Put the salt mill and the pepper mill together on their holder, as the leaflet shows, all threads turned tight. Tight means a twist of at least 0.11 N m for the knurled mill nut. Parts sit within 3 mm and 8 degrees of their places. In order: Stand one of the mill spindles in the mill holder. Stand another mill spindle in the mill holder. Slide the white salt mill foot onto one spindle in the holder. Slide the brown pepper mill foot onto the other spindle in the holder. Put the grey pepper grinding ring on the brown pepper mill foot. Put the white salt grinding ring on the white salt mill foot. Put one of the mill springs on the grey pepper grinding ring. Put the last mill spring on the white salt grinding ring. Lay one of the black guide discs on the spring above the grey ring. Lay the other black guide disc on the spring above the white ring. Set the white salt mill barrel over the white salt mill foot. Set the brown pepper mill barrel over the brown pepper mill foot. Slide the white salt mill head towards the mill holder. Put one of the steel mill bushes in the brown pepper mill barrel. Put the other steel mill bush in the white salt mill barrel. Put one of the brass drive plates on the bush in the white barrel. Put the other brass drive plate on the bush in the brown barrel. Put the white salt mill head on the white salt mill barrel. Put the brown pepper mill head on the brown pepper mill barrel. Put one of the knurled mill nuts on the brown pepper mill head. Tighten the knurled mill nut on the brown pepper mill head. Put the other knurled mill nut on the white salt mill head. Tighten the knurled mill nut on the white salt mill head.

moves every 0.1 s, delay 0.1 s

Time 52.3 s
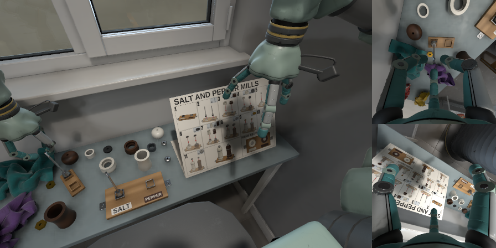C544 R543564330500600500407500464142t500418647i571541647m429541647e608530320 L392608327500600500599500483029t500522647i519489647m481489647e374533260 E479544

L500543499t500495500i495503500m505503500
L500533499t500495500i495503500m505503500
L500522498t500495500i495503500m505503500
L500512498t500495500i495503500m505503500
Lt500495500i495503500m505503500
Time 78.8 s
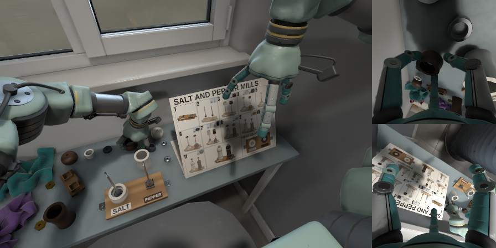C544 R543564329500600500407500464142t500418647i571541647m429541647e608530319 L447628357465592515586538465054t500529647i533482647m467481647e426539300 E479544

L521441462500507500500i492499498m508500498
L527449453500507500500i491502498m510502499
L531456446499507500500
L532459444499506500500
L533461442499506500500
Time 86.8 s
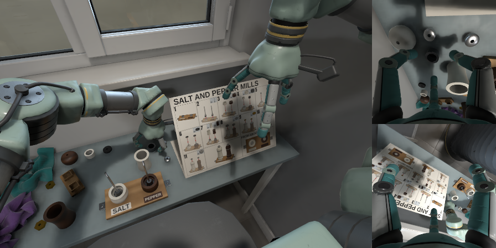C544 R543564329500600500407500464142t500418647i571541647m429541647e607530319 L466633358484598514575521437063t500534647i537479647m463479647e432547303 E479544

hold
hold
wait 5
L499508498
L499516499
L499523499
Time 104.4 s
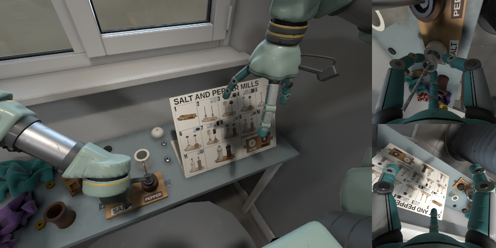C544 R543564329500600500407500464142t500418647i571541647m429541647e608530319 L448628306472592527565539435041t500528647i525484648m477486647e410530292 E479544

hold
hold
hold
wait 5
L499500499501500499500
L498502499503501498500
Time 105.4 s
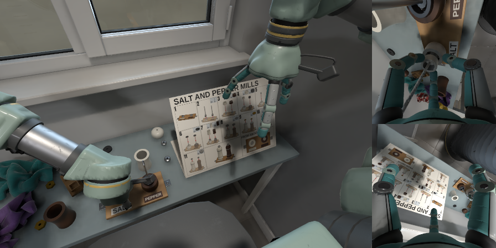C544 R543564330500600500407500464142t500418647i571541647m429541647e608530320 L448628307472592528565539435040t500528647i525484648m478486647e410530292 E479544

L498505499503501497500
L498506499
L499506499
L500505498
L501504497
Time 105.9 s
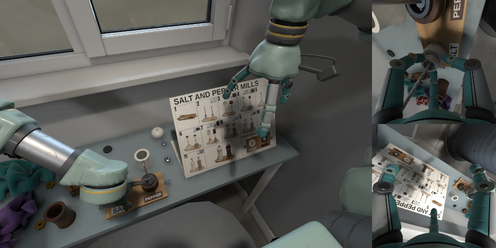C544 R543564330500600500407500464142t500418647i571541647m429541647e608530320 L448631307475592530565539435040t500528647i525484647m478486646e408532292 E479544

L501504497
L500504498
L500503499
L499502499
L499501500
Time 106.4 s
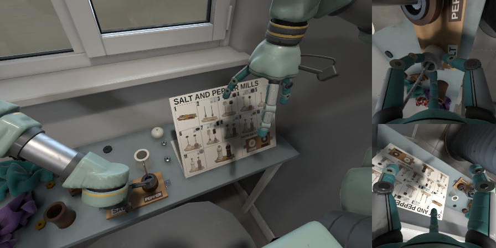C544 R543564330500600500407500464142t500418647i571541647m429541647e608530320 L448633306475592530565539435040t500528647i525484647m478486646e409534293 E479544

L498501500
L497501501
hold
hold
Li496504499m498501501
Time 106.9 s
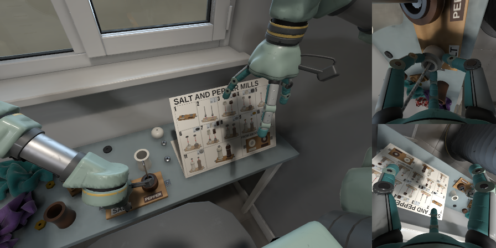C544 R543564330500600500407500464142t500418647i571541647m429541647e608530320 L447633307475592530565539435040t500528647i525484647m478486646e408534293 E479544

Li494506497m497501501
Li492508496m496501501
L499500499i491507495m497501501
Li491503497m500502501
Li492499498m503501500
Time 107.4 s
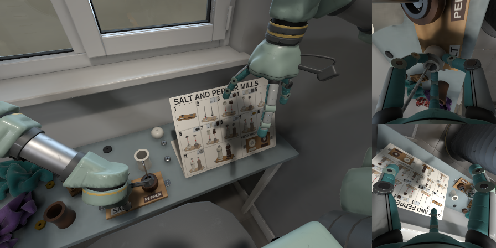C544 R543564330500600500407500464142t500418647i571541647m429541647e608530320 L447633307475592530565539435039t500528647i522491645m473487648e408534293 E479544

Li494496500m508502499
Li496493502m511502497
Li498491503m515502495
Li499492502m517503493
Lm518504492
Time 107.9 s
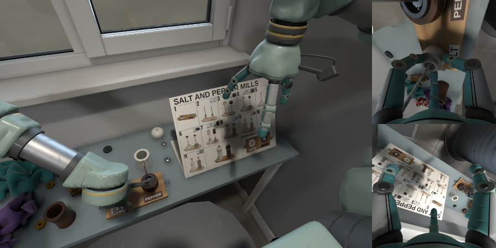C544 R543564330500600500407500464142t500418647i571541647m429541647e608530320 L447633307475592530565539435041t500528647i524481649m477486646e408534293 E479544

Li496503497m516504492
Li492510494m510502496
Lm505499500
Lm499496504
Li491505496m495493506
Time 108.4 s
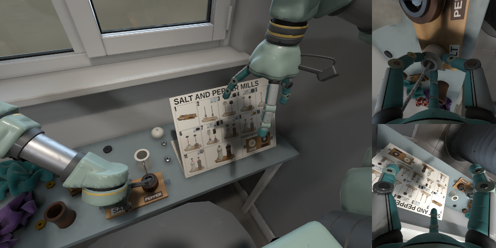C544 R543564330500600500407500464142t500418647i571541647m429541647e608530320 L447633307475592530566539435039t500528647i527485647m480488645e408534293 E479544

Lm492492506
R500500499t500507500i494497500m506497500 Li496501499m497497503
R501505500502501500500t500512500i490494500m510494500 L499500499i502498501m503503498
R503509500503502501500t500511500i490494500m510494500 L499499499t500501500i505497502m505506495
R505513500504503501500t500509499i491495499m509495499 Lt500503500i506497501m503504496
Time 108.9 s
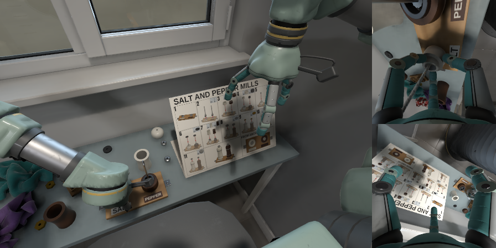C544 R544565330500600501407500464127t500429647i562536647m438536647e609531319 L447633307475592530565539435041t500528647i525486646m476485648e408534292 E479544

R506515500504503502500t500506500i491495500m509495500 L500494498t500505500i505497501m500501498
R506516501504503502500t500505500i490495500m510495500 L500486498t500507500i506496500m495497499
R506516502504503502500t500505500i490494500m510494500 L500473499t500508500i506496500m491495500
R506516502504504502500t500507500i490494500m510494500 L499455499t500505500i503497500
R506516501505504502500t500508500i490494500m510494500 L499439499
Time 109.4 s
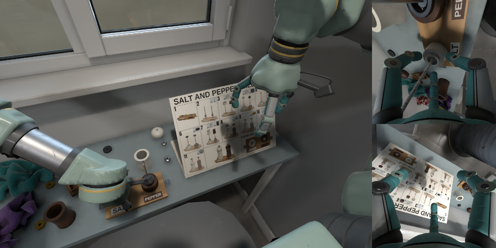C544 R546572331497600507405499469100t500438647i548528647m452528647e613536317 L447626307475592530565539435057t500537647i533482647m470482646e407528290 E479544

R506516501505504502500t500508500i490494500m510494500 L499429498
R506516501505503502500t500508500i490494500m510494500 L492430494498500499500m498500501
R506516502504503501500t500508500i490494500m510494500 L475442486494500495500
R506516502504503501500t500509500i490494500m510494500 L456456477489500491500m499500500
R505516502504503502500t500510500i489494500m511494500 L442469471485500488500
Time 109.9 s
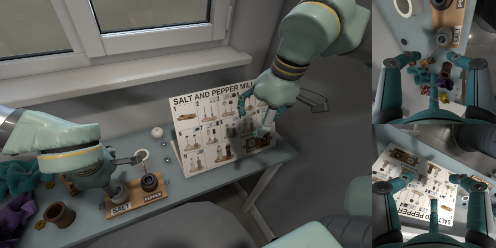C544 R549579333495599513404499473070t500450647i534520647m466520647e617541314 L440602304478594525567533434060t500538647i533481647m467481647e395510273 E479544

R504514501504503502500t500512500i489494500m511494500 L436477467484500486500
Rt500512500i489494500m511494500 L437482467484500486500
Rt500512500i489493500m511493500 L443484469485500487500
Rt500512500i495497500m505497500 L456488476488500490500
Rt500513500i495497500m505497500 L469491483491500493500
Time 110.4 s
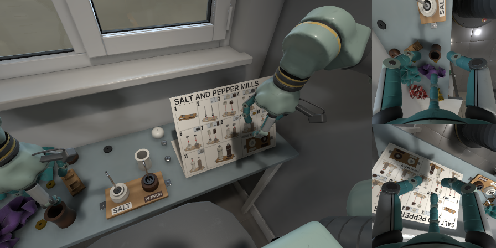C544 R551583334494598516403498476035t500468647i519511647m481511647e621544311 L418594292497600505571506430060t500538647i533481647m467481646e372513242 E479544

Rt500513500
Rt500508497i487493494m513493494 L493497495
Rt500502500i498499500m502499500
Rt500508497i491495495m509495495
Rt500520491i480488487m520488487 L500499499500500500500
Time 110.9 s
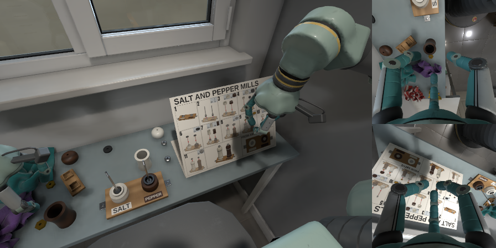C544 R550583334494598516403498476017t500480646i512507645m488507645e620544311 L414593289500600501571501429060t500538647i533481647m467481646e370515237 E479544

Rt500500501i502501501m498501501
R500499499t500494503i509505504m491505504
hold
hold
R500498498i503502501m497502501
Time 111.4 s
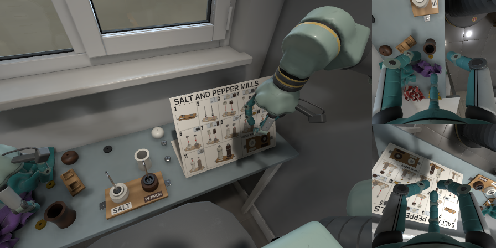C544 R550583334494598516403498476020t500481646i515509646m485509646e620544311 L414593289500600500571500429060t500538647i533481647m467481646e370515237 E479544

Ri501501501m499501501
hold
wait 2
B500507500
B500520500
B500530500
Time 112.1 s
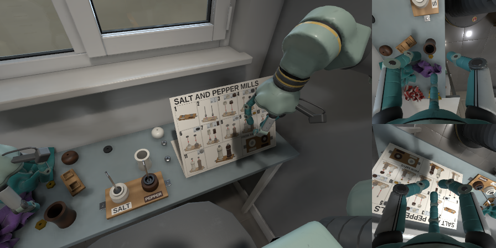C544 R550583333493598516403497476023t500481647i516510647m484510647e617544310 L413593289499600500571501429060t500538647i533481647m467481646e367515236 E479544

B500529500
B500517501
hold
hold
hold
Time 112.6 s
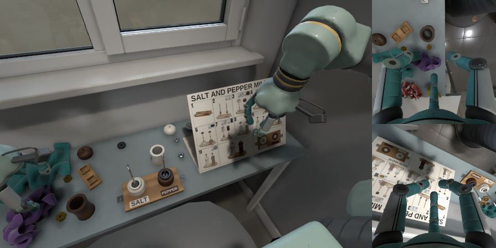C544 R552582334495598517403499476023t500481646i516510647m484510647e624544311 L415594290501600501571500429060t500538647i533481647m467481646e374515239 E479544

hold
hold
hold
hold
hold
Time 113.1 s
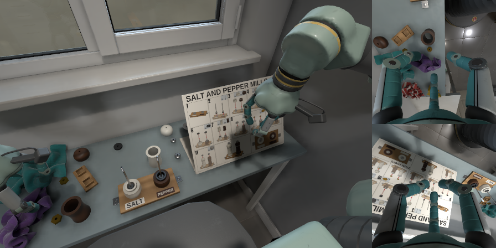C544 R550583334494598516403498476023t500481646i516510647m484510647e621544311 L414593289500600501571500430060t500538647i533481647m467481646e370515237 E479544

hold
hold
L500499499
hold
hold
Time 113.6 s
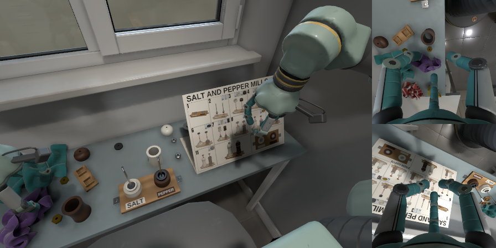C544 R550583334494598516403498476023t500481646i516510647m484510647e620544311 L414593289500600500571500429060t500538647i533481647m467481646e370515237 E479544

R507504502
R517510506501501500500
R533521512501502501500
R546529517502503502500
R555535520502503502500
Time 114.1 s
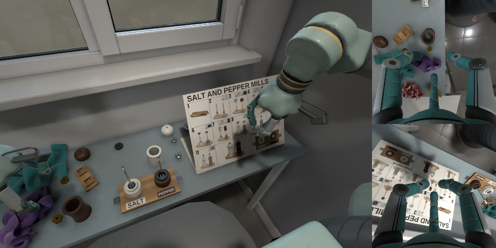C544 R557587336493598517403497477023t500481646i516510647m484510647e627548303 L414593289500600500571500429060t500538647i533481647m467481646e370515237 E479544

R559537521503503501500
R560538522503504501500
R560538522503504501500 L500499499
R560538523503504501500
R560539522503504501500
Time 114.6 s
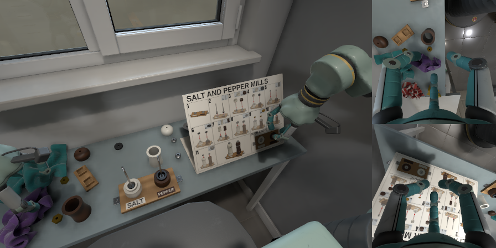C544 R580603346492598520402495481023t500481646i516510647m484510647e636554285 L414593289500600501571500429060t500538647i533481647m467481646e370515237 E479544

R560539522503503502500e507507477 Le500500501
R559539523503503502500
R558539525502503502500
R554539526502503501500
R547537527502503500500
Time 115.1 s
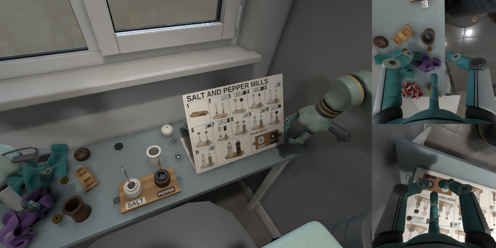C544 R603619356489597523401493485023t500481646i516510647m484510647e638556279 L414593289500600501571500429060t500538647i533481647m467481646e370515237 E479544

R537534526
R526527523
R516519517501501500500
R508510510
R503504504
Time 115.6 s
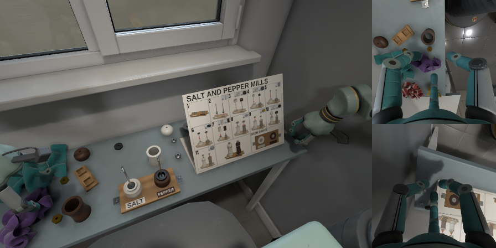C544 R616632366489596524401492488023t500481646i516510647m484510647e636556285 L414593289500600500571500429060t500538647i533481647m467481646e370515237 E479544

hold
hold
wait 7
R499497499
hold
hold
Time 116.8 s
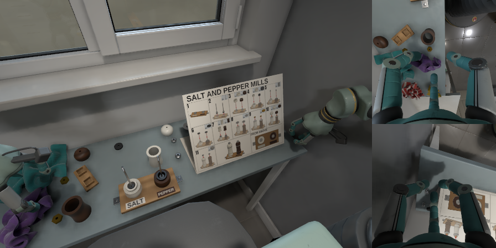C544 R616632367490596525401492488023t500481646i516510647m484510647e636556285 L414593289500600500571500429060t500538647i533481647m467481646e370515237 E479544

hold
R499499502
R498500507500499499500
R497502514501498499500
R496504520501497499500
R495505524501496499500
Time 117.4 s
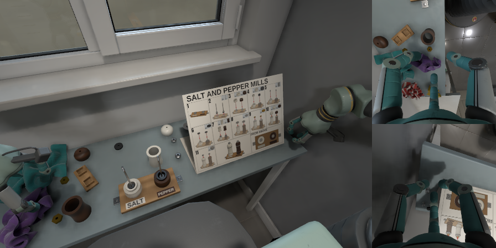C544 R616633372490596525401493486023t500481646i516510647m484510647e634556289 L414593289500600501571500429060t500538647i533481647m467481646e370515237 E479544

R494505525501495498500
R493504525501493498500
R493504523502492497500
R493504520502491497500
R494505517502491497500
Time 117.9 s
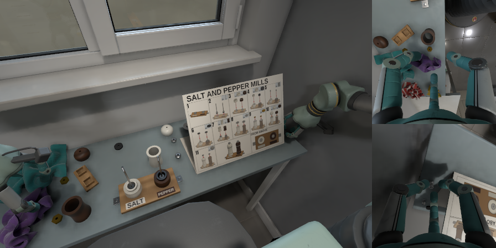C544 R613636381490596526403496477023t500481646i516510647m484510647e629557299 L414593289500600500571500429060t500538647i533481647m467481646e370515237 E479544

R494507514502491497500
R496510510502492497500
R497511506501493497500
R498510503501495498500
R498507501501496499500
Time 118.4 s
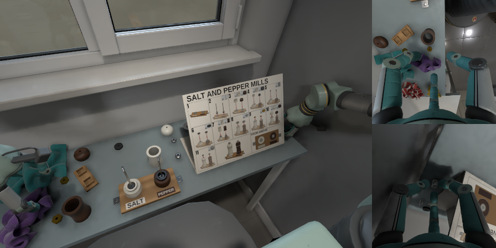C544 R612640385491596526406500466023t500481646i516510647m484510647e626558304 L414593289500600500571500429060t500538647i533481647m467481646e370515237 E479544

R499504500
hold
hold
hold
R499499499t500504500i496498500m504498500
Rt500505500i496497500m504497500
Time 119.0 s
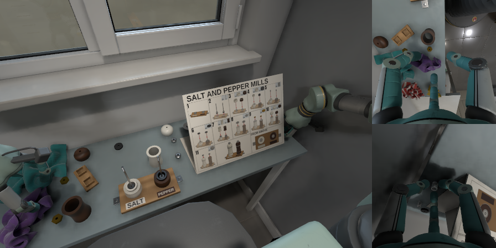C544 R612642386491596527407501464022t500481647i516509647m484509647e626559305 L414593289500600500571500429060t500538647i533481647m467481646e370515237 E479544

Ri495497500m505497500
Rt500505500i495497500m505497500
Rt500505500i495497500m505497500
Rt500501500i499499499m501499499
Rt500503498i495497497m505497497
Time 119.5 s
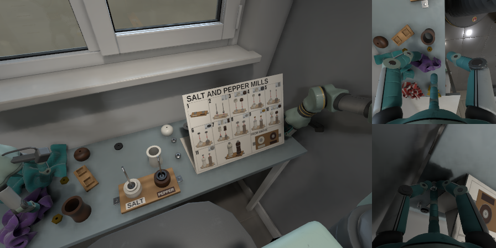C544 R612642386491596527407501464011t500486647i511507648m488507648e625559305 L414593289500600500571500429060t500538647i533481647m467481646e370515237 E479544

Rt500505497i492496495m508495495
Ri493496496m507496496
Rt500506497i493495496m507496496
R499497499
R500495498500501500500
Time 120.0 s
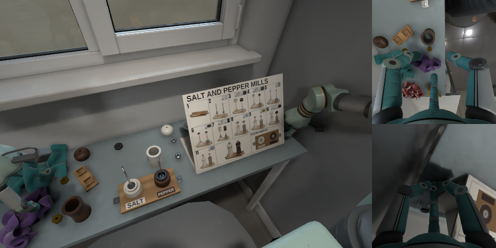C544 R612642386491596527407501464009t500487646i511506646m490506646e625559305 L414593289500600500571500429060t500538647i533481647m467481646e370515237 E479544

R501490497500503500500m506496497
R501485495499506501500
R502482491499508502500
R504483486498509503500
R505485481499510504500
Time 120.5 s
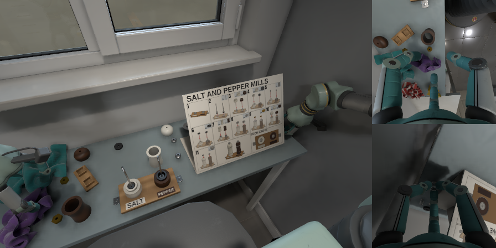C544 R612637383491596526404499472009t500487646i511506646m490506646e627557302 L414593289500600500571500429060t500538647i533481647m467481646e370515237 E479544

R506487477499510504500
R506487474499509503500
R505486472498508502500
R503484471
R501483471
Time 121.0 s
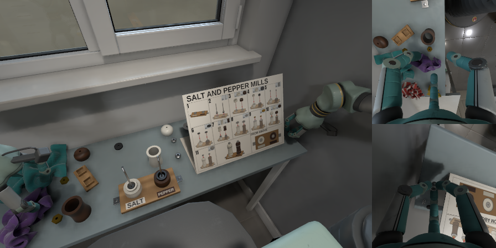C544 R615632374490596525402495484009t500487646i511506646m490506646e633556292 L414593289500600500571500429060t500538647i533481647m467481646e370515237 E479544

R491483473
R475483476500499500500
R457483478500496499500e502501492
R443481478500495499500m506495497e499501499
R434480478500493499500e497501506
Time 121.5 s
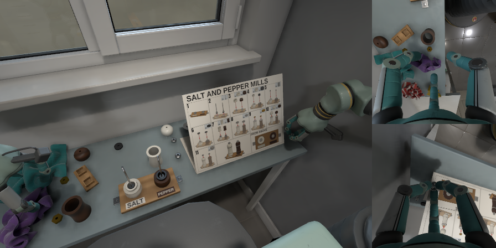C544 R604626364490596525402495481009t500487646i511506646m490506646e636556285 L414593289500600500571500429060t500538647i533481647m467481646e370515237 E479544

R431479477500493499500
R430479476500493499500
R430479475501493500500
R430479475501493500500
R430480475501493500500
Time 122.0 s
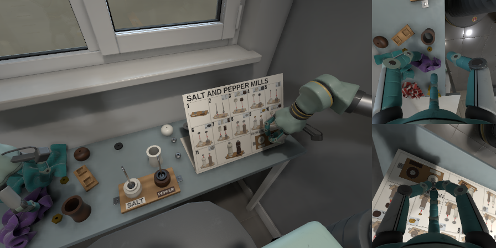C544 R576618355489596525404496472009t500487646i511506646m490506647e633555291 L414593289500600500571500429060t500538647i533481647m467481646e370515237 E479544

R430480476500493499500e478491542 Le500499501
R430480476500493499500
R430479476500493499500
R431479476501493500500
R431479475501493500500i494495497
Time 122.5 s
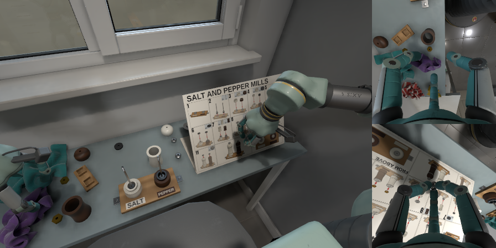C544 R548610346488596524407498463009t500487646i511506646m490506647e622551310 L414593289500600500571500429060t500538647i533481647m467481646e370515237 E479544

R431479475501493500500e446480554
R430480475500493499500e438479555
R430480476500493499500e431479552
R430480476500492499500e426481547
R431479476501492500500e423479539
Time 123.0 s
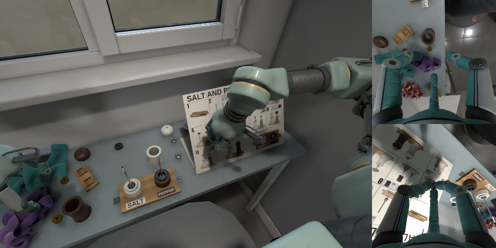C544 R520603336487596524411499454009t500486646i511506647m490506647e597544331 L414593289500600500571500429060t500538647i533481647m467481646e370515237 E479544

R431479475501493500500e419479533
R431479475501493500500
R431481475500493500500
R432485476500493500500
R441492479501493500500
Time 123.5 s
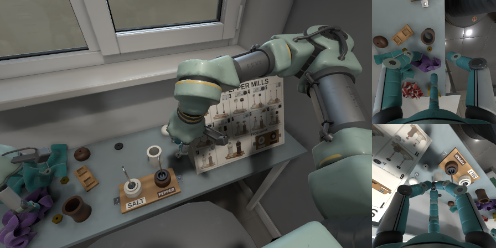C544 R493595327485596523416501446009t500486646i511506647m490506647e565535341 L414593289500600501571500429060t500538647i533481647m467481646e371514237 E479544

R455502483501494500500
R472508489
R487507494500498500500t500507497m505495497
hold
hold
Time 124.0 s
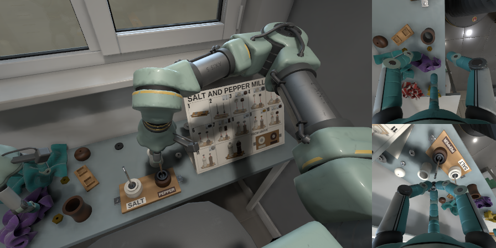C544 R480597322485596523419502441009t500486646i511506647m489506647e550536343 L414593289500600501571500429060t500538647i533481647m467481646e371514237 E479544

hold
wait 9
R502499500
R503500500i495494497
hold
hold
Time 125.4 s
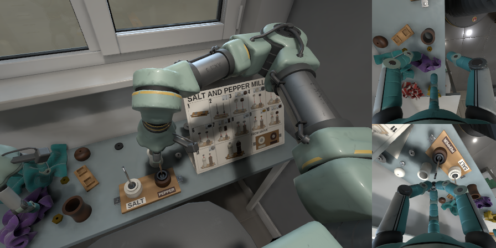C544 R481597323485596523419501441009t500486646i511506647m489506647e551536343 L414593289500600501571500429060t500538647i533481647m467481646e371515237 E479544

hold
hold
R501499500498500499500
R500500500495500497500
R500505501494500496500
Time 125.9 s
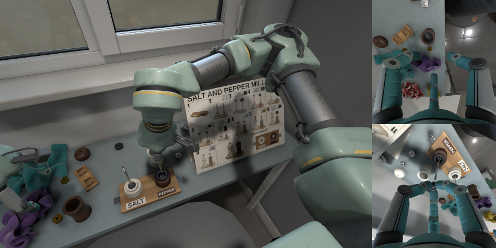C544 R481597323486597522419501441010t500486647i511505647m489506647e551536343 L414593289500600501571500429060t500538647i533481647m467481646e371515237 E479544

R500510501494500496500
R501512500
R501511499497500499500
R501507499
hold
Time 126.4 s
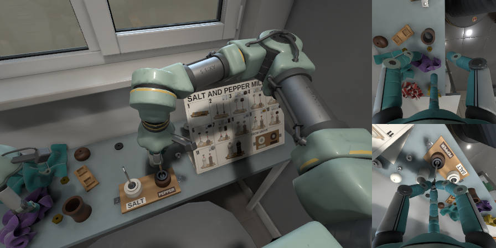C544 R481602323489598516419501441010t500486647i511505647m489506647e550540343 L414593289500600501571500429060t500538647i533481647m467481646e371515237 E479544

hold
hold
R502509499
R502521499
R502538499
R501550500501500500500
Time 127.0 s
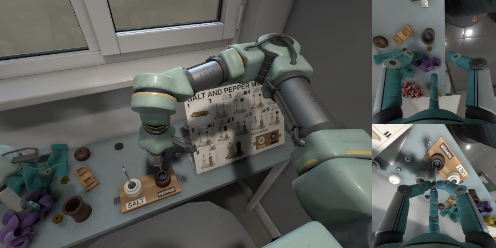C544 R481606323489598515419500441010t500486647i511505647m489506647e550544344 L414593289500600501571500429060t500538647i533481647m467481646e371515237 E479544

R501554500e495536502
R501550499e497532501 Le500501502
R501538499i494495497m504495498
R502527499
R502515499
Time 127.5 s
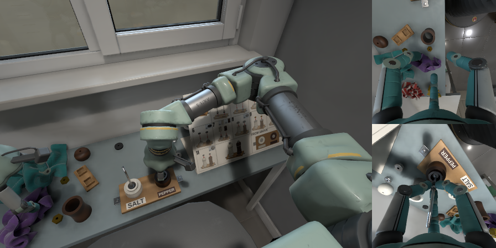C544 R481625323490598516419501441010t500486647i511505647m489505647e548556344 L414593289500600501571500429060t500538647i533481647m467481646e371515237 E479544

hold
hold
hold
hold
Rt500504498i497498498m503498498
R501498499t500501500i499500500m501500500
